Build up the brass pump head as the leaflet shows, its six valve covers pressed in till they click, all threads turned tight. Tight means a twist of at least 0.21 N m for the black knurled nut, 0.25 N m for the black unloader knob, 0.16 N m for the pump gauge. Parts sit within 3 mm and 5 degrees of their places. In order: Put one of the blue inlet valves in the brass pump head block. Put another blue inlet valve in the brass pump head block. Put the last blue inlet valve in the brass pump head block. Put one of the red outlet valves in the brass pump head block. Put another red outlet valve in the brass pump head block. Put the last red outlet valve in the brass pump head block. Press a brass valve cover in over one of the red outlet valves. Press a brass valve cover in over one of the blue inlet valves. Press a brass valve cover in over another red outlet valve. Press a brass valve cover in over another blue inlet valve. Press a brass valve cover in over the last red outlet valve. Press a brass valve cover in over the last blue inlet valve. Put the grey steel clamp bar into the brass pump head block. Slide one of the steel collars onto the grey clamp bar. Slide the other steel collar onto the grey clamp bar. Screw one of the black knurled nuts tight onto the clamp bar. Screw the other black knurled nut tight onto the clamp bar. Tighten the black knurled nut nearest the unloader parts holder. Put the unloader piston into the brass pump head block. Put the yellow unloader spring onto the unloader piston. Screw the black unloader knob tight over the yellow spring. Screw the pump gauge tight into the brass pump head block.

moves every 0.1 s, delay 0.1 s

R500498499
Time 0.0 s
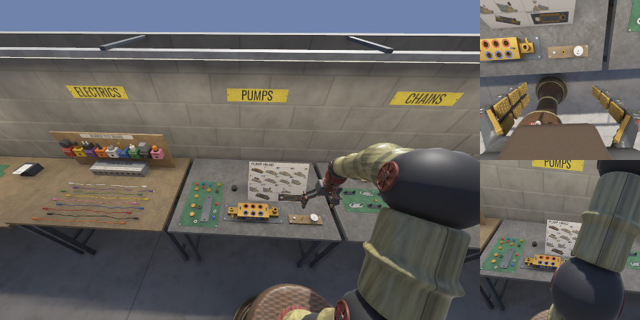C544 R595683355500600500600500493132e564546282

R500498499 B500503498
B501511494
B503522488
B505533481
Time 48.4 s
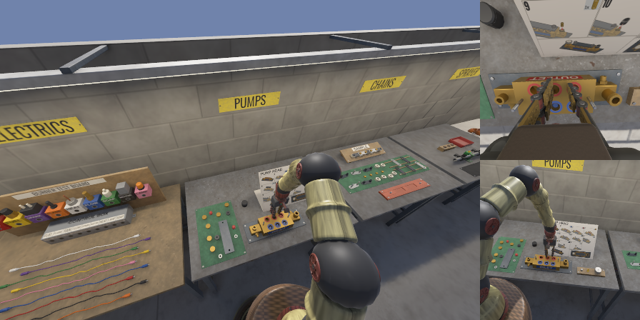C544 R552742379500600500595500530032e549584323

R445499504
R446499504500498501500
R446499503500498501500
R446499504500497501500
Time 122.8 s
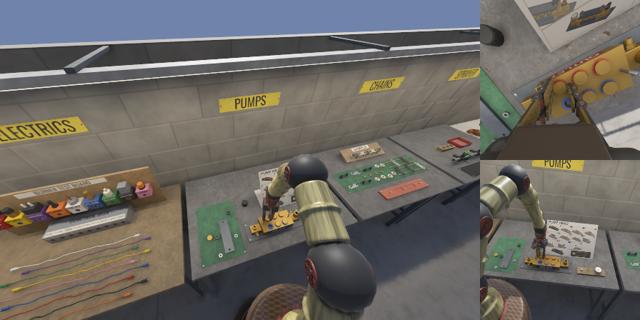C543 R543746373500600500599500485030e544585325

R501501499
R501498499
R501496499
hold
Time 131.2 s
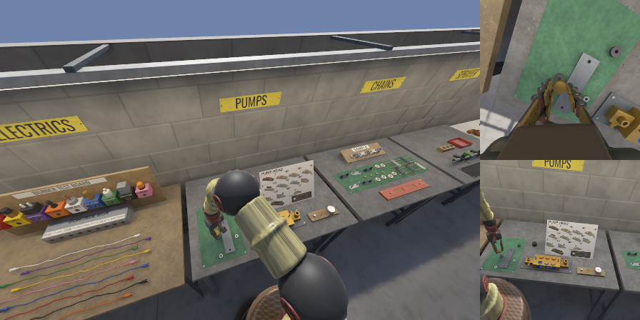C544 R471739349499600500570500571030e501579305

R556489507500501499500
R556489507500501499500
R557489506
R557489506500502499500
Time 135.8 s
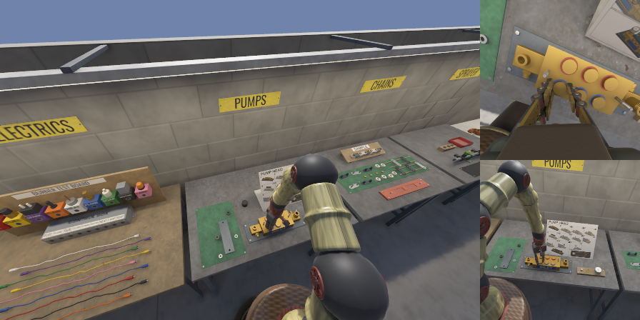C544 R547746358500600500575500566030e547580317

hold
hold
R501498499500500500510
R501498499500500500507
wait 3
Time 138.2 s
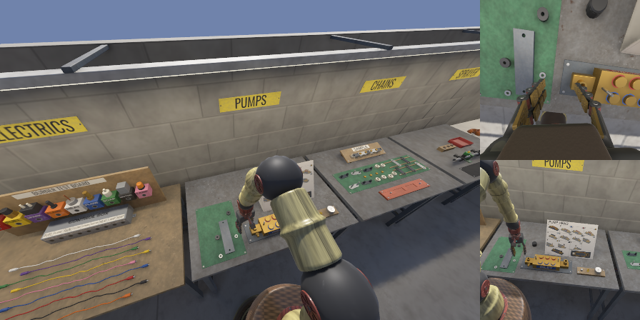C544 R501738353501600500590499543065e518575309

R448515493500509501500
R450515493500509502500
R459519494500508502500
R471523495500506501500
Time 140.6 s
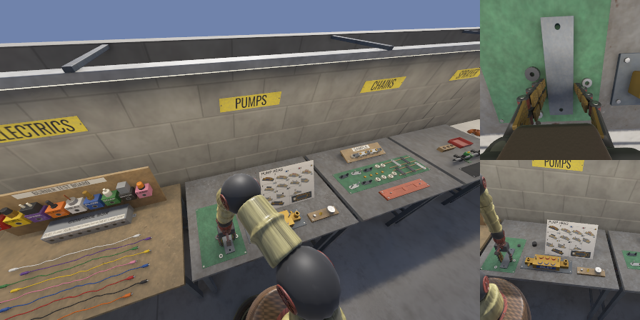C544 R480760343500600500596500529065e500592312

R501498499500500500460
R501498499500500500460
R501498499501500501460
hold
R501498498500500500500
R501498499500501500460
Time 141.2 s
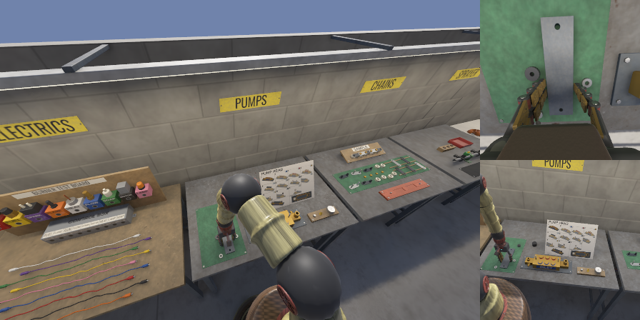C544 R480760343500600500596500529058e500592311

R500498499500500500460
R500498499500500500490
R500498499500500500490
R500498499500500500490
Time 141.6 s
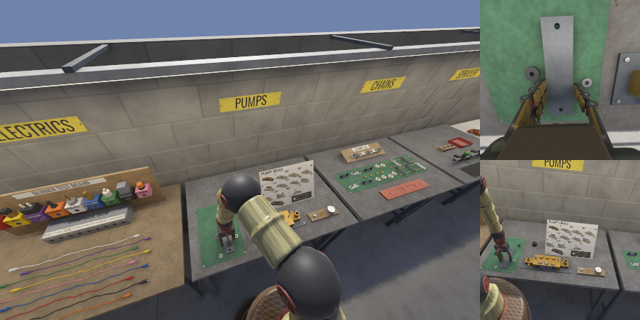C544 R480760343500600500596500529058e500592311

hold
hold
hold
hold
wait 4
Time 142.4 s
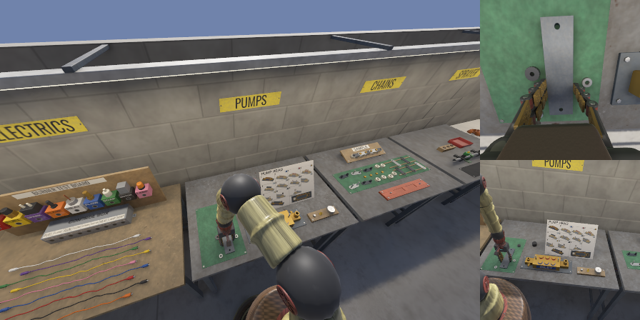C544 R480760343500600500596500529058e500592311

hold
R501493500
R501488500
R501479500
R501473499
R501470499
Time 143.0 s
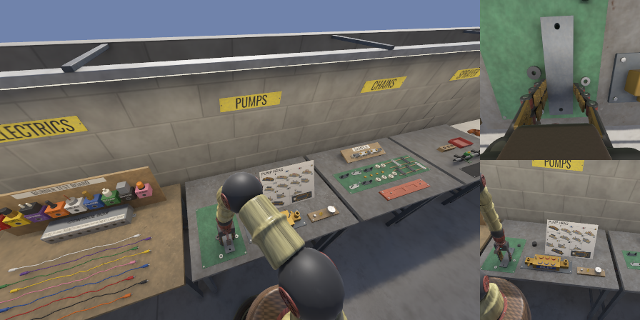C544 R481754342500600499596500529057e502587309

R501474499
R500483500
hold
hold
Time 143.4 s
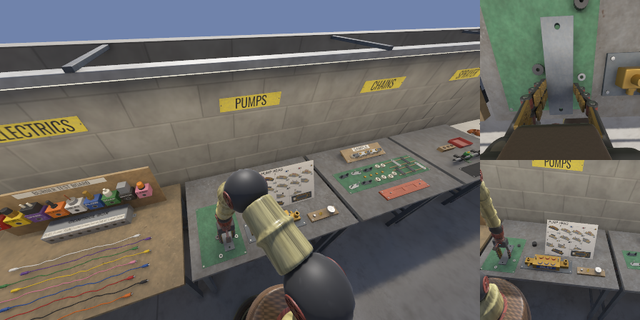C544 R480748343500600499596500529057e503583307

R501490500501497500500
R502481499502494501500
R508471501502489501500
R517467504501484501500
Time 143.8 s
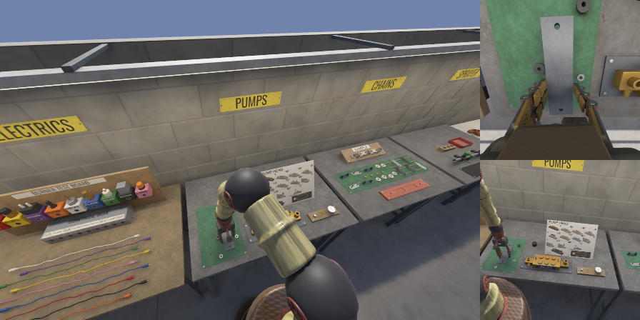C544 R481743342500600500593500537057e506578304

R529471509501481500500
R537479512501480500500
R542486512501480499500
R542488514501481500500
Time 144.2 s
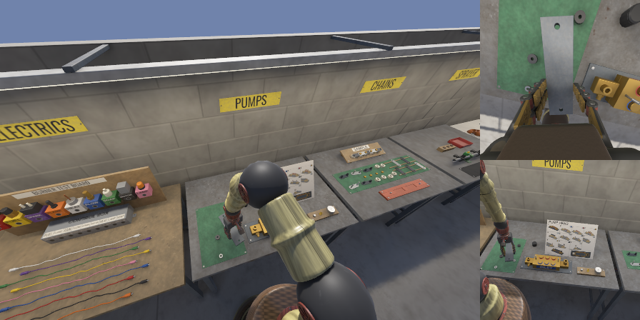C544 R494735347500600500579500561057e515572304

R543489513501481500500
R543490513501480500500
R543490512501480499500
R543490513501480500500
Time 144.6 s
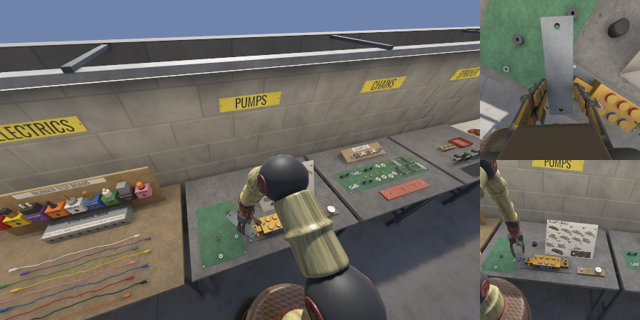C544 R511732352500600499559501581057e525570306

R543490513501480500500
R543490513501481500500
R542490513501481500500
R542490514501480500500
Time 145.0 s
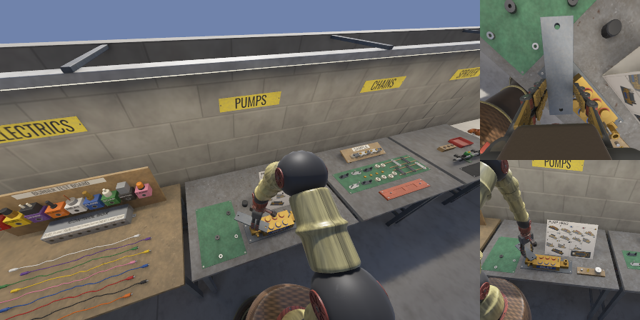C544 R528730357500600499534501594057e536569308

R543490514501480500500
R543490513501480500500
R543490512501481500500
R542490512501481500500
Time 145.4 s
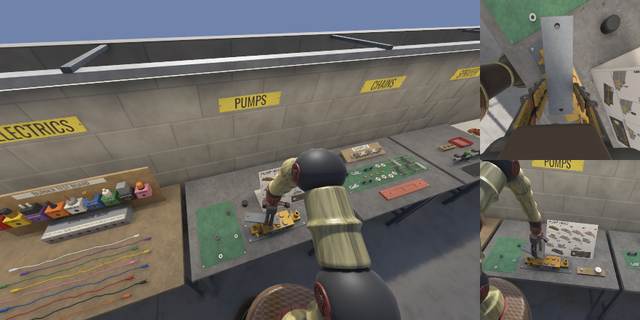C544 R545728363500600500505500600057e545568309

R542491513501480500500
R541493513500480501500
R536501511500483501500
R529508509500487500500
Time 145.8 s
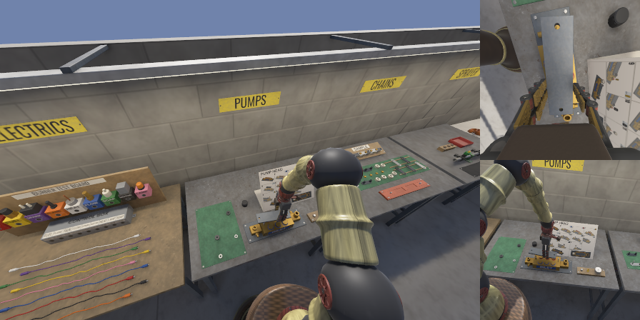C544 R560727368500600500478500598057e554570311

R516512503500493500500
R505510501
R499505498
hold
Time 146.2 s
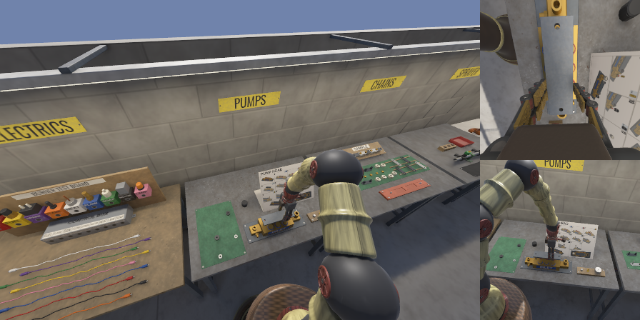C544 R564733369500600500472500596057e556574314

hold
hold
hold
R500497499500500502500
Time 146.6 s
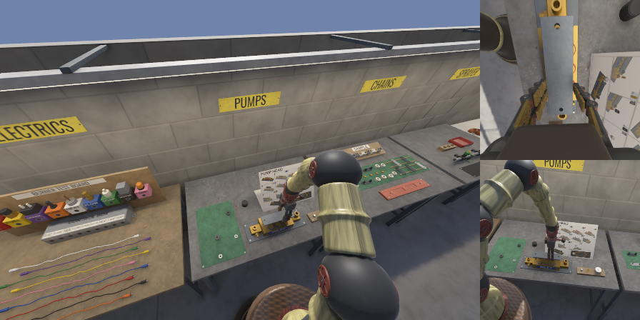C544 R564732369500600500472500596057e556574314

R500497499
R500498499499500502500
R500500499
R500502499
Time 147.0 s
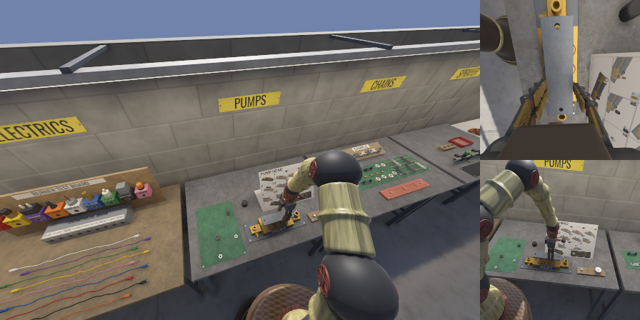C544 R564733370499600499472500596057e557575315

R500502498
R501501498
R501501499
R501501499
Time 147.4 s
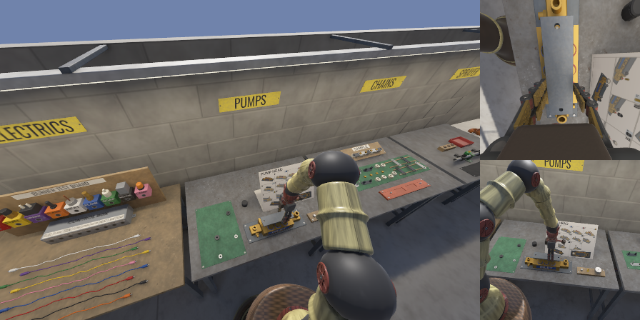C544 R564736369499600499472500596057e557576316

R500501499
R500501498
R500502498
R500501499
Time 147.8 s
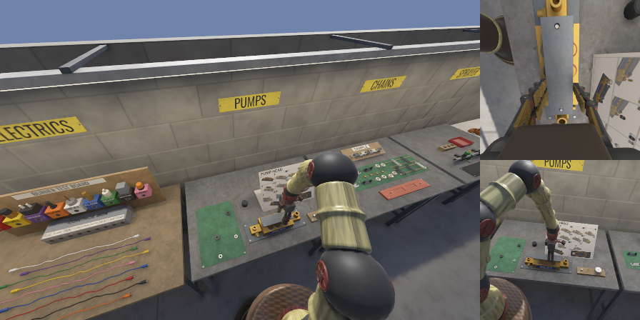C544 R564738369499600499472500596057e557578317

R500501499
R500501499
R501502499
R501502499
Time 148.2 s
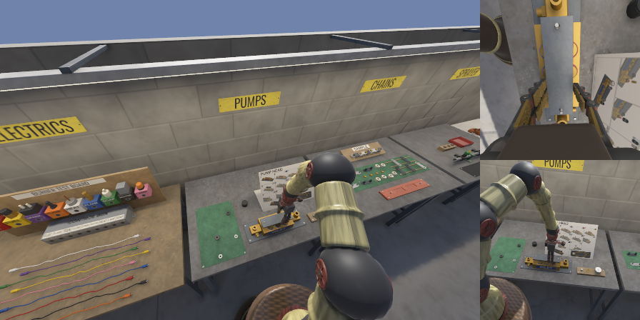C544 R564740369499600499472500596058e557579318

R501504499
R501506499500500501500
R501496499
hold
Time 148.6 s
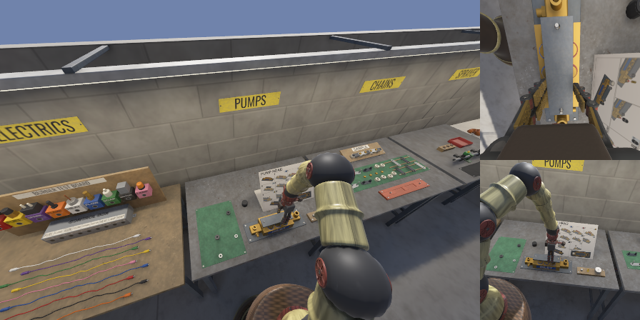C544 R564740371499600499472500596057e558580320

hold
hold
hold
hold
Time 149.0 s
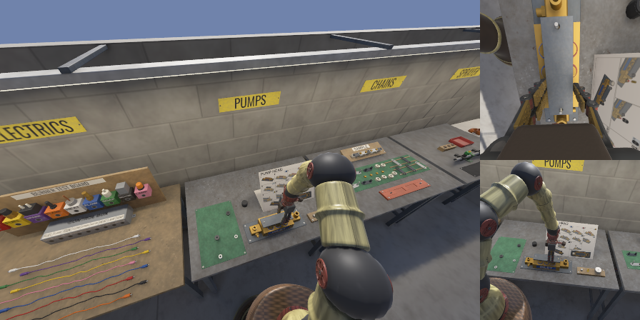C544 R564740369498600499472500596057e557579318

R500495498
R500493499
R500492499
R500492499
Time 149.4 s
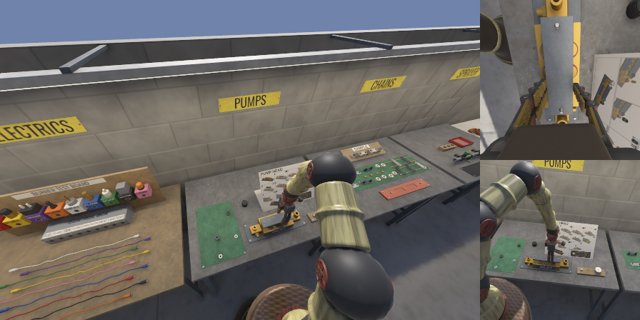C544 R564739369499600499472500596057e557579317

hold
hold
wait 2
R501497499
R501497499500500502500
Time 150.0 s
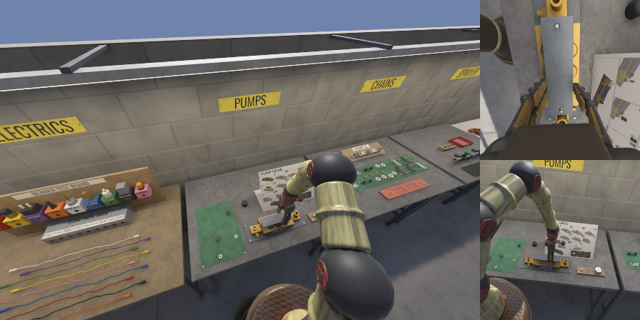C544 R564739369499600499472500596057e557578317

R501499499
R501500499
R500502498
R500501499
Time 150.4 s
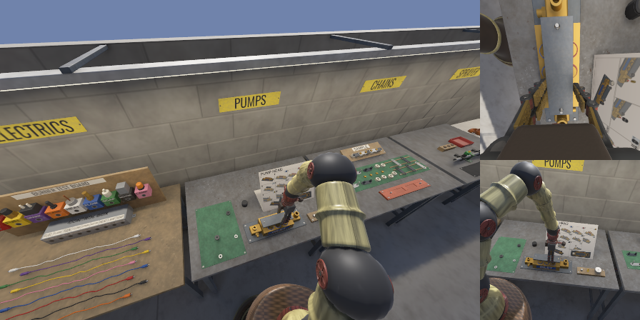C544 R564740369498600500472500596057e558580318

R500501499
R500501499
R501501498
R501501498
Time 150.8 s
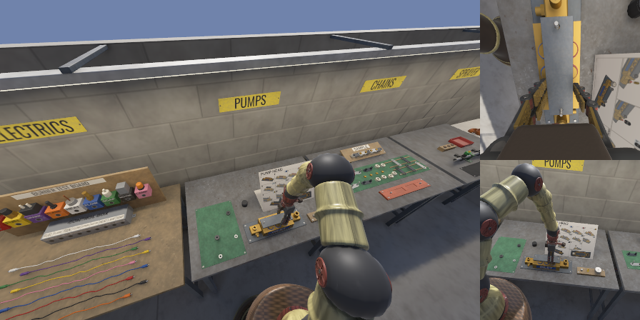C544 R564742369498600500472500596057e558581319

R501501498
R500501499
hold
hold
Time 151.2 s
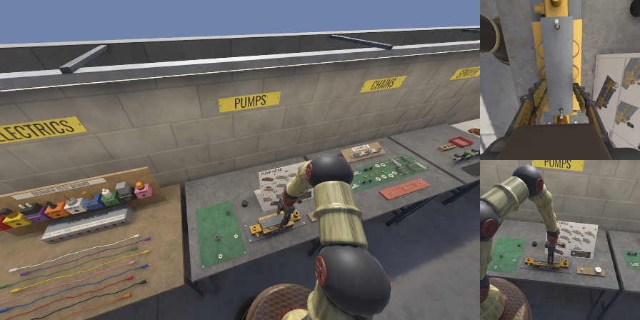C544 R564743370498600499472500596058e558582320

R501496500
hold
hold
hold
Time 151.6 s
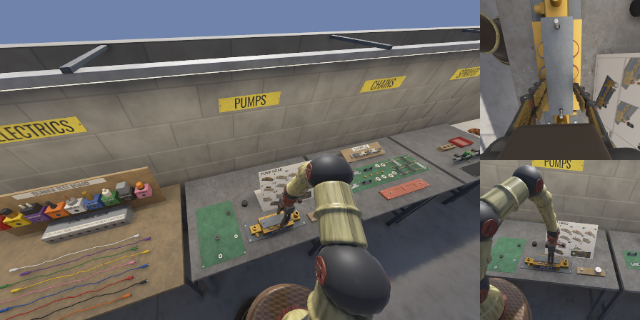C544 R564743370498600499472500596057e558582320

R500496498
R500499498500500500510
R500499498500500500509
hold
hold
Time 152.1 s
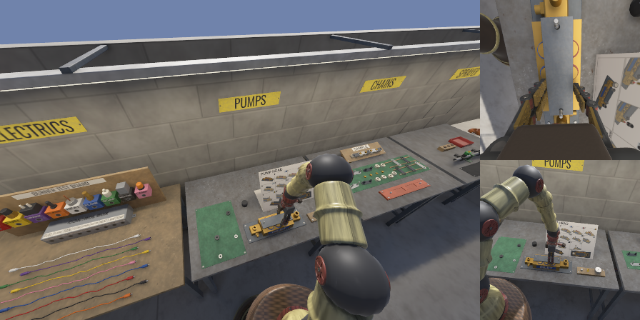C544 R564743370498600499472500596057e558582320

hold
hold
hold
hold
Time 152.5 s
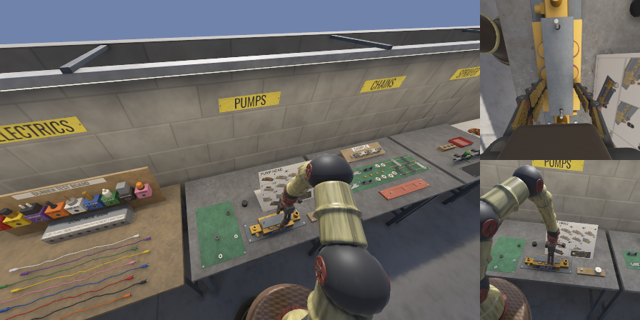C544 R564744370498600499472500596067e558582320

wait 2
R500492499
R498484498501501499468
R490471496501508499500
R478465491500516500500
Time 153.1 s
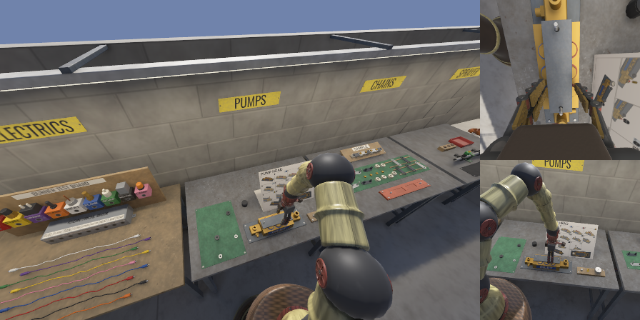C544 R563738369498600500476500597067e556578316

R462471488500524500500
R449486484499530500500
R443497482499533500500
R442501483500533500500
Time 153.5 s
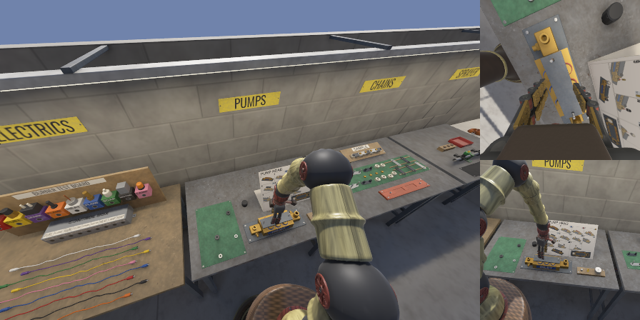C544 R545731364499600500515500599052e545571312

R443503482500533500500
R443503481499533501500
R443503482500533501500
R443503481500533501500
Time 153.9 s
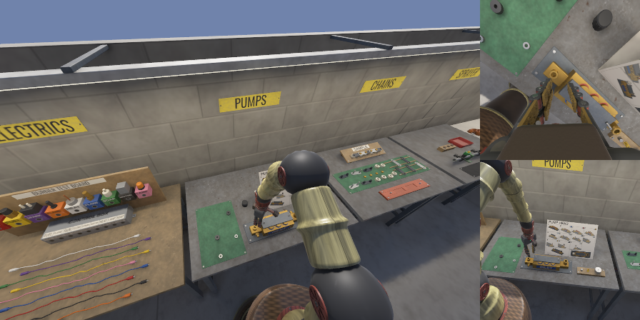C544 R522732358500600500557499582035e531570309

R443503481500534501500
R444506482499534501500
R450518484499533502500
R460531487499531502500
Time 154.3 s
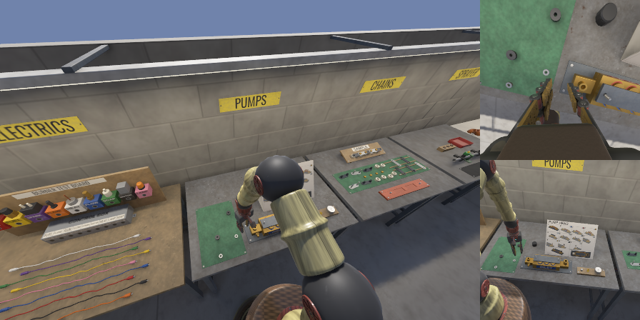C544 R500736352501600500588499547035e518573308

R476541491500522501500
R491542496500511501500
R500533498
R501520499
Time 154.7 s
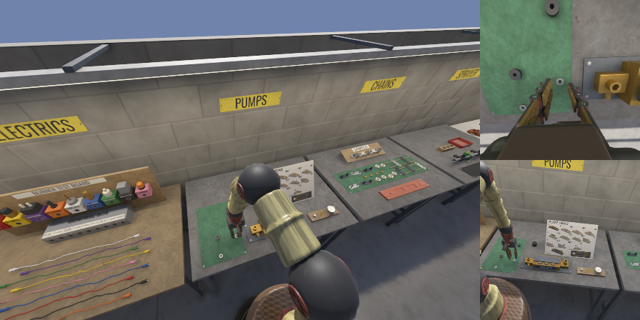C544 R494752349501600499596500528035e511585313

R501508498
hold
hold
hold
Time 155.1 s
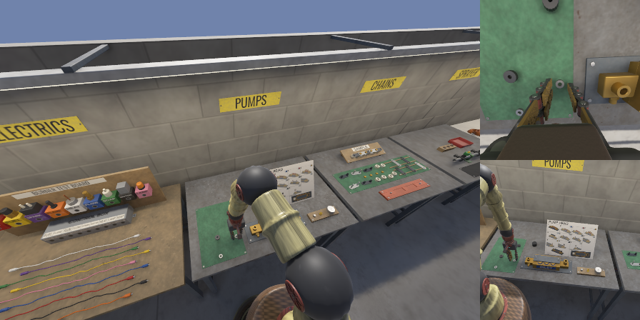C544 R494754349500600500596500528035e510587314

hold
R501506500
R501512500
R501513499
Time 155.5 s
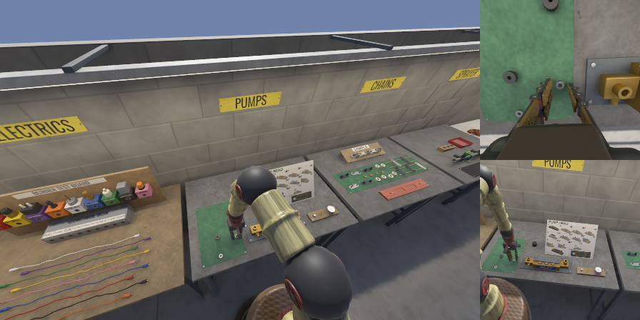C544 R494757349500600499596500528035e510590316

R500507500
R500503499
hold
hold
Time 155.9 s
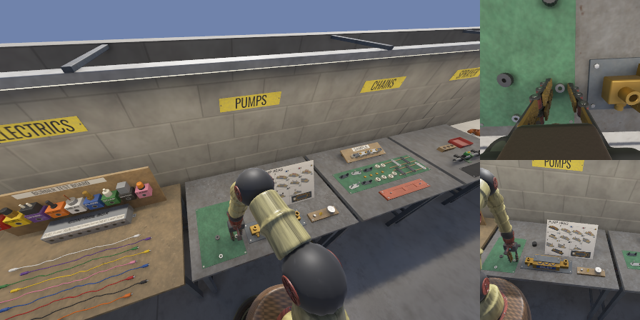C544 R493760349500600500596500528035e509592317

R501498499500500500482
hold
hold
hold
hold
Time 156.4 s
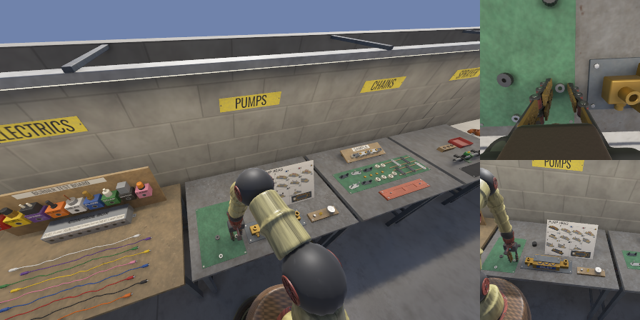C544 R494760349500600500596500528030e509592317

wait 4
R501499499500500500496
hold
hold
hold
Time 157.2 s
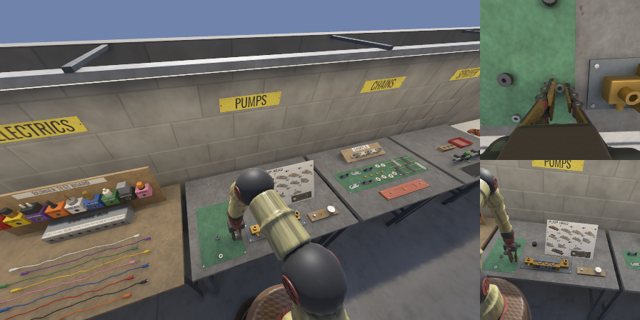C544 R494760349500600499596500528020e509592317

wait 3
R501490499
R501479499
R501462500
R505450500
R518447504
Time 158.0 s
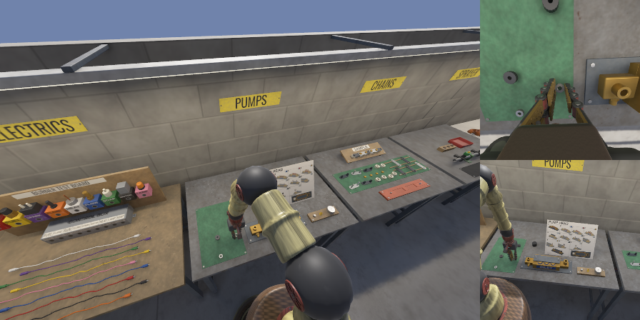C544 R494750349500600500596500528020e512581311

R533454508
R546468513
R554480516
R558489517
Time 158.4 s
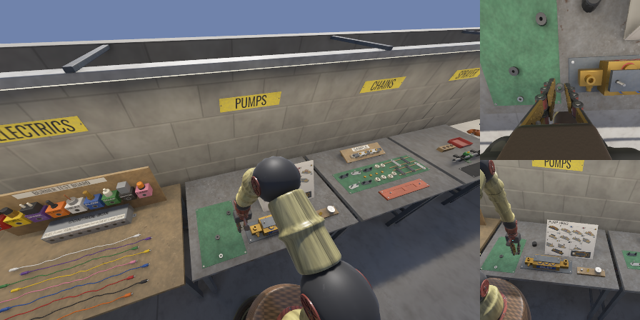C544 R507734354499600500596501528020e525571309

R559491517
R559492516
R559492516
R559493516
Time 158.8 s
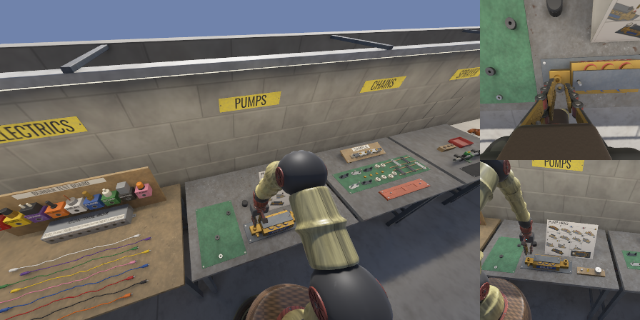C544 R530731360499600499596501528020e539570310

R560493516
R560493517
R560493517
R559493517
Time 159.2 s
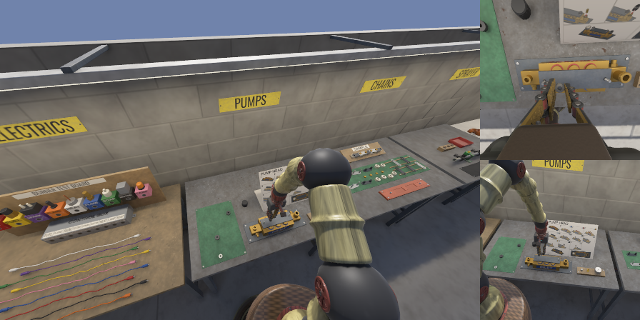C544 R553728367499600499596501528020e552570312

R558495515
R551503514
R540511510
R523515505
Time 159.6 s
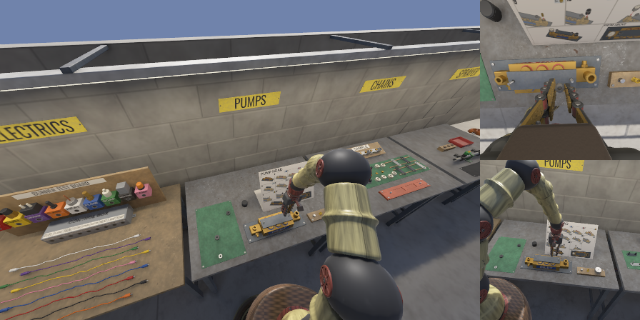C544 R574728373499600499596501528020e562574315

R509514502
R500508499
hold
R499498499
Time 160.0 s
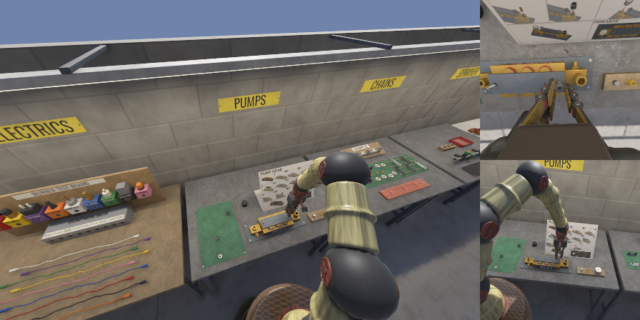C544 R578733374500600499596500528020e564577316

hold
hold
hold
R501500500
